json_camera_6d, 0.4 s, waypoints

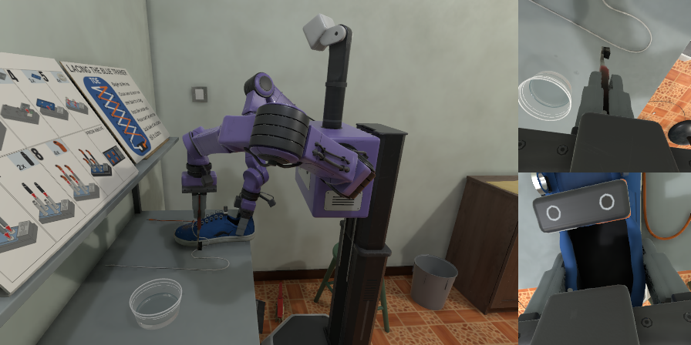R -75 205 1045, -30 92 26, -12 -31 94, 73. L -177 119 811, -7 95 31, 97 -2 26, 9. Base. Camera 567, 2 -95 -31
{"right": {"position": [-0.075, 0.205, 1.045], "rotation": [-0.945, -0.257, -0.201, -0.117, -0.308, 0.944], "gripper": 0.073}, "left": {"position": [-0.177, 0.119, 0.811], "rotation": [-0.248, -0.318, 0.915, 0.966, -0.017, 0.256], "gripper": 0.009}, "base": [0.000, 0.000, 0.000]}

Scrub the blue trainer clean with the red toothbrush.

{"right": {"position": [-0.076, 0.211, 1.047], "rotation": [-0.946, -0.246, -0.209, -0.127, -0.311, 0.942], "gripper": 0.063}, "left": {"position": [-0.177, 0.131, 0.695], "rotation": [-0.603, -0.335, 0.724, 0.776, -0.035, 0.630], "gripper": 0.000}, "base": [0.000, 0.000, 0.000]}
